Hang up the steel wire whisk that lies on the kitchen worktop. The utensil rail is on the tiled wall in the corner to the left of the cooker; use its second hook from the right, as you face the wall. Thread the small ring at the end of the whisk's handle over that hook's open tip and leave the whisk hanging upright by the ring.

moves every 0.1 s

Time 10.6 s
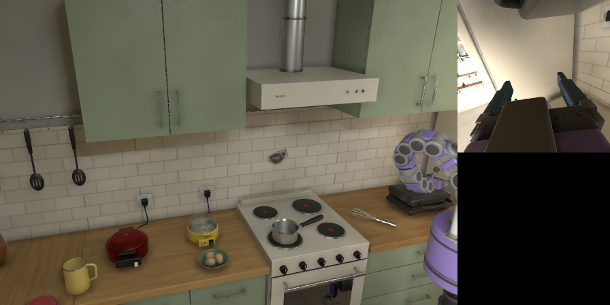C521 R805720717581507558442502581094e721667675

R501499499
R498500499500500501500
R492501498500500503497
R481502497500501507500
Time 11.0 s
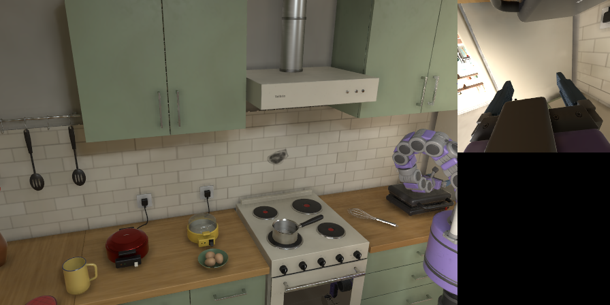C521 R802721717581510558442500581091e720666674

R469505495500503510497
R460508493500504513500
R455510493500504516497e493470492
R452511493500505518500e496469494
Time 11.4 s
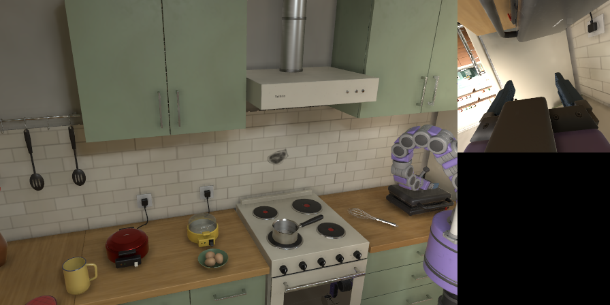C521 R783725714581526553448488585085e715654670

R451511493500506518497e497473497
R452513493500506518500e498477499
R452516493500507520496e500481502
R452518492500509521500e501485505
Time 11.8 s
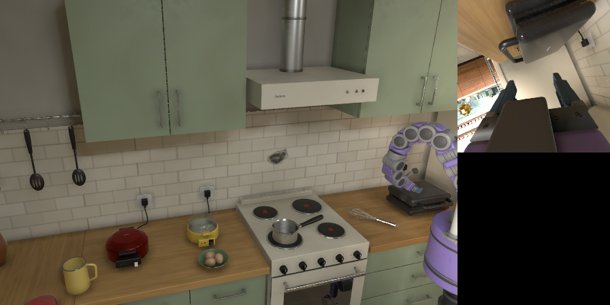C521 R761731711575548545462475589078e714644669

R452519491500511521496
R452521491499512522500
R453524491498514524494
R454528490498517525500
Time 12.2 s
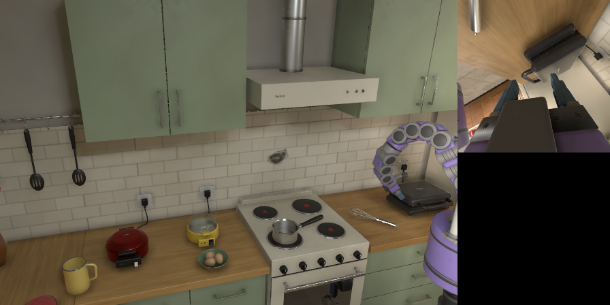C521 R739741708563572530491468594068e715640672

R456532490497519526495
R461535490495521527500
R467538489494524527495
R475538491493524524500
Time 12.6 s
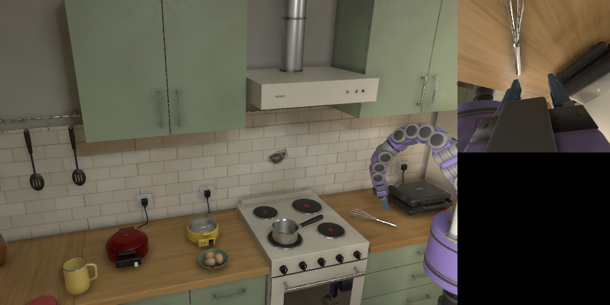C521 R722757703538592507533480592058e721645681

R484537492493521520497
R492533494495516515500e526528519
R499527496497509508500
R501519497499503504500
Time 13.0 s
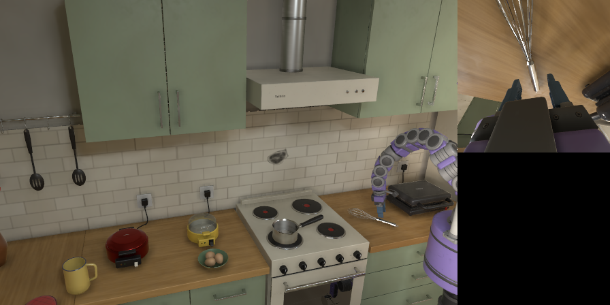C521 R719771701521598495553493585055e730655689

R502512498
R503505498
hold
hold
hold
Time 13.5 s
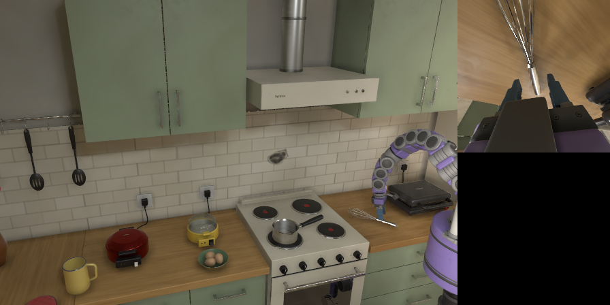C521 R719774701520598495553493585055e730658690

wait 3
R502498499
R502497499
hold
hold
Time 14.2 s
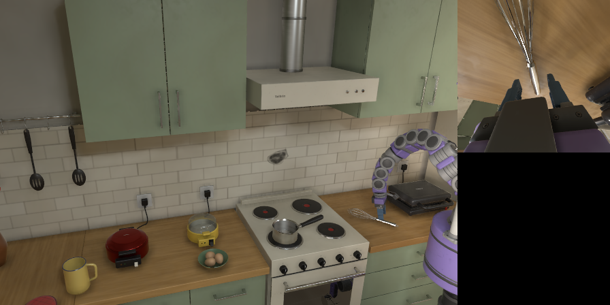C521 R719773701520598495553493585055e730658690

R501499499500500500495
R502501499
R502504499500500500489
R503509499
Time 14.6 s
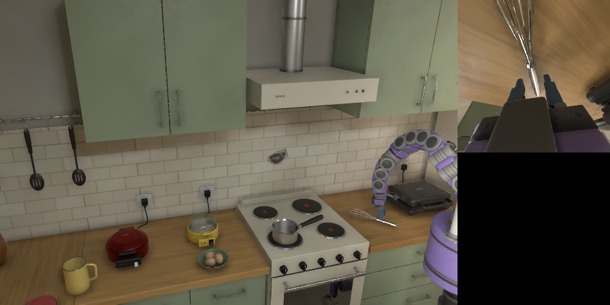C521 R720775701521598495553493585040e730659691

R503514498500500500493
R504515498
R504512498
R503508499
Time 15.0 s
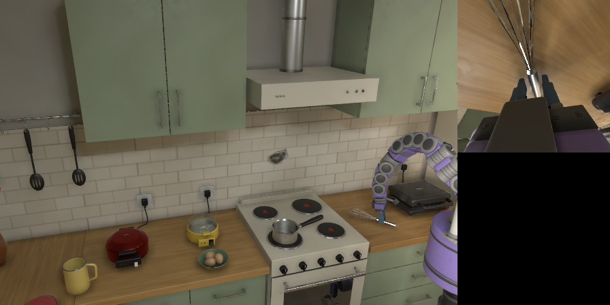C521 R721782700521598494553494585034e728664692

R502504499
R502501499
R502499499500499501497
hold
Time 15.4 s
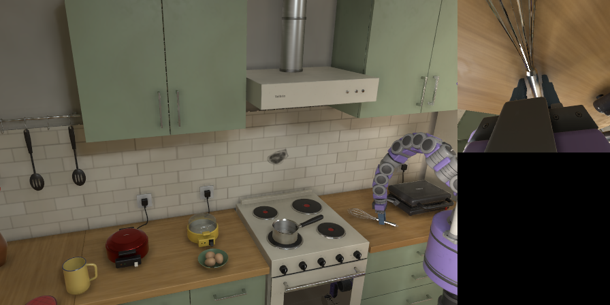C521 R721783700520598495552494585031e728665692

R501498499500500500466
hold
hold
R501499500
